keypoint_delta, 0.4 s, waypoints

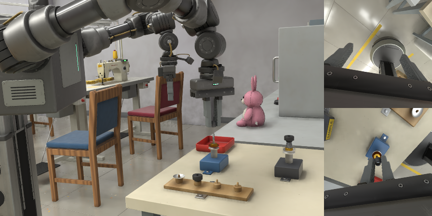R 129 215 970, 0 100 0, -96 0 -28, 16. L 24 197 1417, 0 100 0, -3 0 -100, 110. Camera 351, -1 17 99, 100 5 0

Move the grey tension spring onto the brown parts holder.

R488544370496501500504501502 L500500499501500500500500500
